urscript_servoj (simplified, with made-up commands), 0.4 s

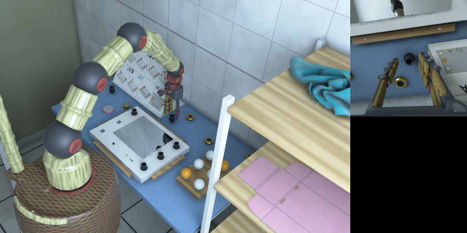R joints 12 43 21 76 1 40 16, 695 -134 62, 0 1 -100, 48 88 1, 52. Torso joints 296. Base. Camera -646 -665 1307, 70 27 -66, 40 -92 5
servoj([0.2026, 0.7531, 0.3592, 1.3256, 0.0108, 0.6987, 0.2865])
rq_move(155)
set_torso([0.296])
set_base([0.000, 0.000, 0.0000])

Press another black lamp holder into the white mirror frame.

servoj([0.1973, 0.7826, 0.3676, 1.3081, -0.0037, 0.6703, 0.3370])
set_base([0.000, 0.000, -0.0002])
